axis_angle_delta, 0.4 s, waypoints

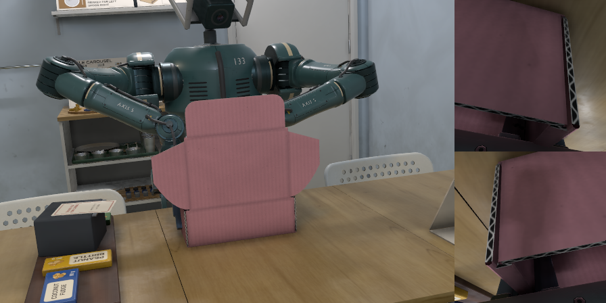R 531 -185 30, 50 -1 -87, 2 100 0, 9. L 536 35 23, 49 -1 -87, 1 100 0, 10. Base. Camera 1561 -309 398, -95 21 -21, 23 97 -6

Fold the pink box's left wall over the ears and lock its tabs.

right position: 0.1 0.1 -0.2; rotation: 0.28 0.12 0.95 0.5; gripper: 0.0
left position: 0.1 0.0 -1.9; rotation: -0.21 -0.98 0.03 0.8; gripper: 2.5
